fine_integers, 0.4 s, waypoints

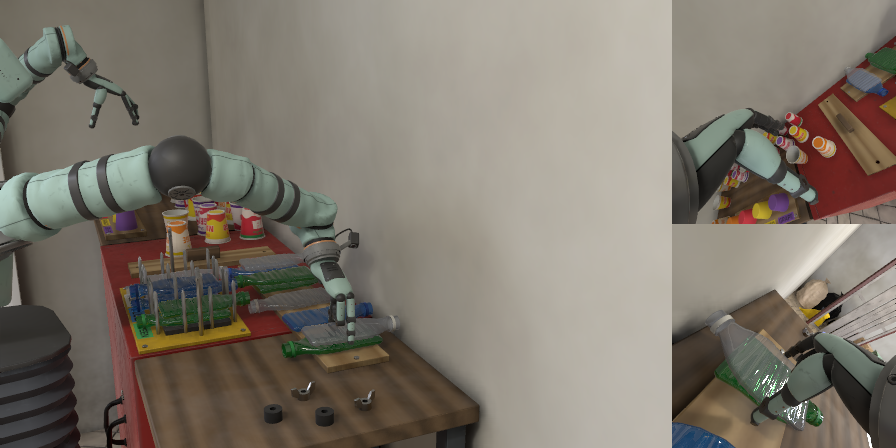R 549 -465 40, 0 0 -100, -23 -97 0, 56, tips 13 -8 104, 13 85 105, 5 37 62. L 398 249 341, 0 0 -100, -100 0 0, 81, tips 13 10 103, 18 -89 104, 3 -90 105. Base. Camera -54 -1397 506, 52 82 -25, 84 -54 -2
54899,-46526,4006,31162,-3609,51,5637,1298,-828,10399,1322,8468,10511,542,3671,6212,39825,24908,34092,22207,-22190,4,8060,1269,1030,10332,1784,-8901,10427,344,-8950,10525,0,0,0

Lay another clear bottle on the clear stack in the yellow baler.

54896,-46531,4008,31164,-3605,47,4598,1304,-174,10448,1325,7747,10544,543,3613,6257,39804,24900,34098,22197,-22182,19,8060,1269,1030,10332,1784,-8901,10427,344,-8950,10525,4,-18,1
